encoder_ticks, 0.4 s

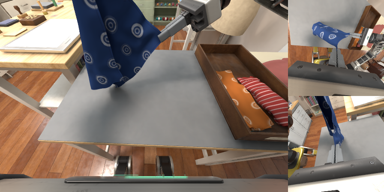R joints 94 47 -76 98 -45 68 -43, 424 -52 224, -12 81 -58, 99 9 -8, 2. L joints 144 37 -104 78 -33 99 53, 386 132 392, -1 -42 -91, 3 -91 42, 2. Torso joints 287. Base. Head 0 53. Camera 114 0 352, 61 0 -80, 0 -100 0
3120,2583,1183,3166,1538,2818,1561,2,3686,2472,865,2940,1670,3173,2649,2,287,0,0,2048,2049,2648

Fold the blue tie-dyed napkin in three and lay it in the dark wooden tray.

3189,2629,1186,3225,1520,2873,1644,0,3663,2524,911,3020,1648,3160,2512,0,287,0,0,2048,2048,2648
